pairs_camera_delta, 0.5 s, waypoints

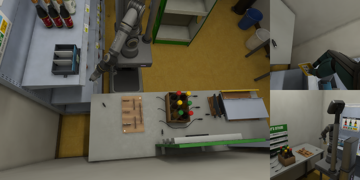R -278 -70 979, -38 18 91, -67 62 -40, 0, tips 13 32 104, 14 43 105, 5 37 59. Base. Camera 1098, 9 -35 -93

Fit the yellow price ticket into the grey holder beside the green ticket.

position x=-104 y=-179 z=+14 rotation rx=-4.5 ry=+11.4 rz=+27.7 thumb thumb_x=+1 thumb_y=+4 thumb_z=-1 index index_x=+0 index_y=-4 index_z=-2 middle middle_x=+0 middle_y=+0 middle_z=+1 | base forward=+0 left=+0 turn_left=+0.0
